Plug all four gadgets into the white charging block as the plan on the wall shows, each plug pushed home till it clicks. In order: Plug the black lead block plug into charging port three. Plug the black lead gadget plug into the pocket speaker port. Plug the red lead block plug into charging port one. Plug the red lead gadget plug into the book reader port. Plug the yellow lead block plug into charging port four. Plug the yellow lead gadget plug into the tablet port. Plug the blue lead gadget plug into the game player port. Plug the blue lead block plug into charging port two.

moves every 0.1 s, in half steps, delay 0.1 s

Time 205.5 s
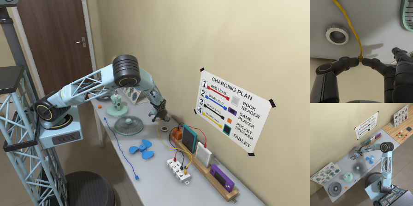C530 R517712549515585551423478559006t500482658i530595676m500511661r470596675e468569445

R480458472504536511500t500513492i500504498m500481488r500503499
R481460469505536513500t500514492i500504498m500480487r500504498
R482462473507534513500t500514491m500479486r500503498
R484464471506534511500m500478486
R482464471506534511500t500515490i500501499m500478485
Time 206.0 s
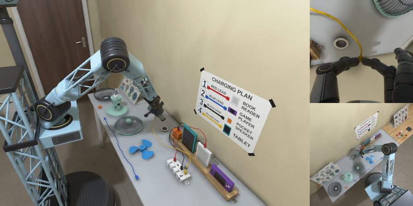C530 R513701541523584550450466580005t500482658i530601674m500511662r470601673e456553446

R482462473508534510500
R488466472510534510500t500516490m500476484r500499500
R488468472510534510500t500516489i500499501r500499501
R486468474509534512500m500475483r500499501
R488468472511532512500
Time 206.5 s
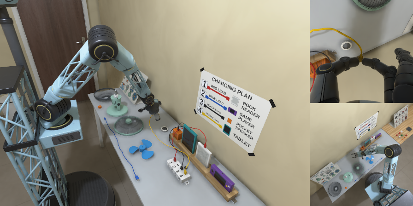C530 R509691534530582548482455588005t500482658i530601674m500511662r470601674e445542445

R492470471512532510500t500517488i500497501m500474481r500497501
R492472471512534510500
R493472475512534510500t500518488i500497501m500473481r500497501
R494474473512532510500t500519487m500472480r500498501
R496476470512532510500
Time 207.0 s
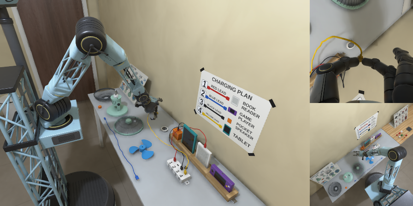C530 R507683526538580547514445582005t500482658i530597675m500511662r470597675e435536441

R496478472514532509500i500498501r500498501
R497478474516532509500
R500480471517532511500
R502480473516532509500
R502484473516532509500
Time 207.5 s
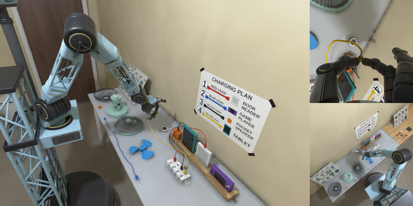C530 R507677518545577545543437565005t500483658i530595676m500511662r470595676e428532435

R504486472516532509500
R506486472518532508500
R507486474518530508500
R507488474518530508500
R509490474520530508500
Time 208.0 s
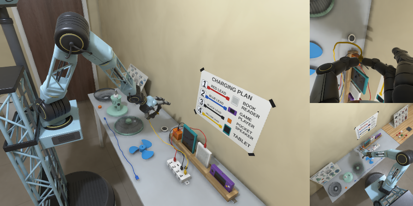C530 R508674511552574543564433538005t500483658i530595676m500511662r470595676e424532429

R511490473520530508500
R512488471520530508500e492514455
R511488475522530508500e494516452
R513492473522530508500
R515494474522528508500
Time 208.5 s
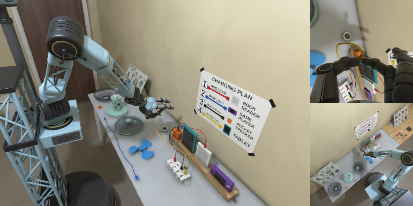C530 R512671504559570541575434504005t500483658i530595676m500511662r470595676e422535418

R515492474524528505500
R517494472524528505500
R519494473524528507500
R519496475524528507500
R521496473524528505500
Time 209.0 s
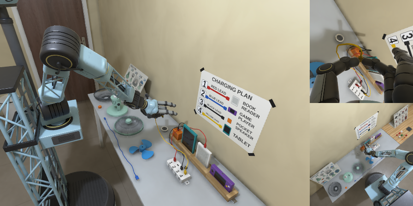C530 R517669497565565540576443470005t500483658i530595676m500511662r470595676e421542405

R521498473526526505500
R523500475526526505500
R525500474526526507500t500517488i500499501m500474482r500499501
R526500476528526506500t500515490i500498501m500478486r500498501
R527500474528526504500t500516489m500476484
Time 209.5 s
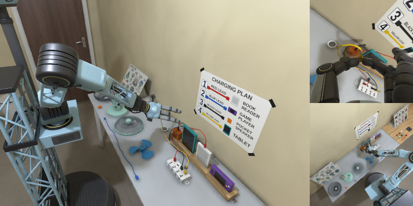C530 R523669490571560538568458439005t500483658i530594676m500511662r470594676e422553391

R529500473528524504500t500518487m500473481r500499500e506564441
R531502475528524504500t500519487i500501500m500472480r500501500e506568443
R534502476528524504500e507570447
R540502477529524504500t500517488m500474483
R549504479529524504500t500519487m500472480
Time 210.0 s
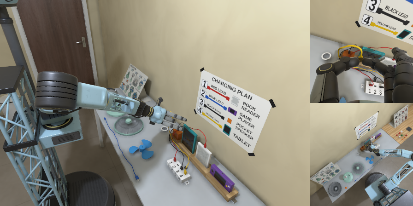C530 R532669483576554536552481417005t500483658i530595677m500511662r470595677e424571377

R561506481528522504500t500517488i500499500m500474482r500499500
R580508493519514502500t500518487m500473481
R593510503510506500500m500472480
R587514504504502499500
R571512497r500501500
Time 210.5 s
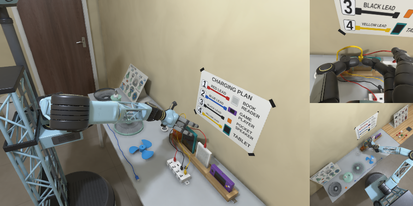C530 R554672481579551535543496410005t500483658i530594677m500511662r470594677e435584377

R552510493e527516513
R537508492e518514508
R517504494e506508501
R503500497t500516489i500499500m500476484r500498500e502502502
Rt500512491i500496502m500481488r500496501
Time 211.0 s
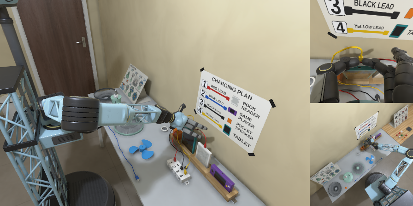C530 R562674480579550535543495410005t500483658i530593677m500511662r470594677e439586379

Rt500510493i500497501m500486491r500496501
Ri500499500r500499500
Ri500502499r500502500
hold
hold
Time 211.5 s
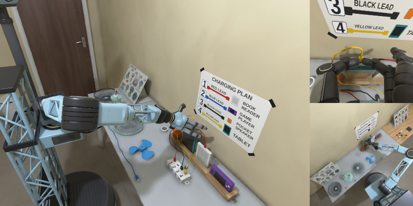C530 R562674480579550535543495410005t500483658i530592677m500512662r470593677e439586379

R496504499498500502500
R491508498497498505500t500509494i500502499r500501499
R491508498497496505500
R491508498497494505500
R491510496495494505500
